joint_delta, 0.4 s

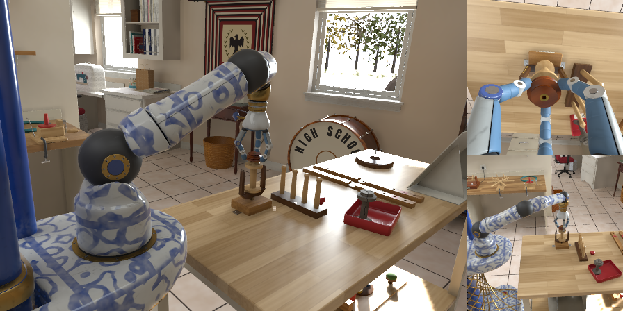R joints 20 59 65 70 -52 80 71, 620 109 185, 0 0 -100, 85 -52 0, 49, tips 0 -33 146, 27 16 146, -28 17 146. Torso joints 552. Base. Camera -257 -593 518, 71 64 -29, 68 -73 4

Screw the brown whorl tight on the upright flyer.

R475453416506576461976485t500527489i470483483m530476481 B500500500
